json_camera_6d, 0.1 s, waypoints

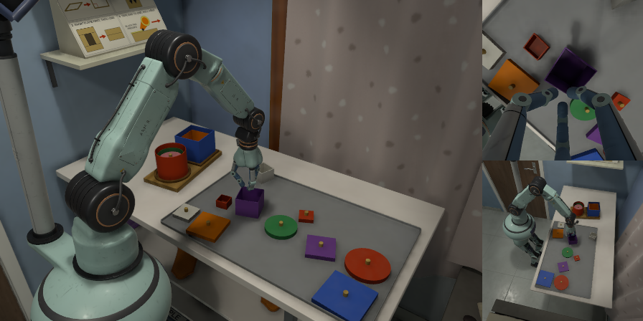R 22 80 1303, -1 84 54, 98 12 -17, 17, tips 0 -16 147, 14 8 147, -15 8 146. Base. Camera 862, -2 -86 -51
{"arm": {"position": [0.022, 0.080, 1.303], "rotation": [0.204, -0.529, 0.824, 0.979, 0.116, -0.168], "gripper": 0.017, "thumb": [0.000, -0.016, 0.147], "index": [0.014, 0.008, 0.147], "middle": [-0.015, 0.008, 0.146]}, "base": [0.000, 0.000, 0.000]}

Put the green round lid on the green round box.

{"arm": {"position": [0.061, 0.113, 1.288], "rotation": [0.205, -0.526, 0.826, 0.979, 0.110, -0.172], "gripper": 0.018, "thumb": [0.000, -0.016, 0.147], "index": [0.014, 0.008, 0.147], "middle": [-0.015, 0.009, 0.146]}, "base": [0.000, 0.000, 0.000]}
